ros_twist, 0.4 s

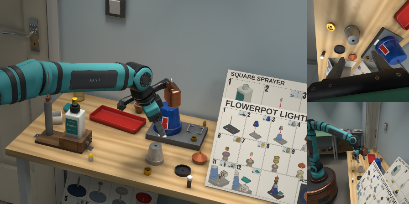R 724 -179 142, 35 -20 -91, 60 80 6, 76. Camera -545 -969 1069, 73 47 -49, 56 -82 5

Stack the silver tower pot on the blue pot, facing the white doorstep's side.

twist: {linear: {x: -0.003, y: 0.000, z: -0.028}, angular: {x: 0.14, y: 0.10, z: -0.67}}
gripper: {position: 0.076}
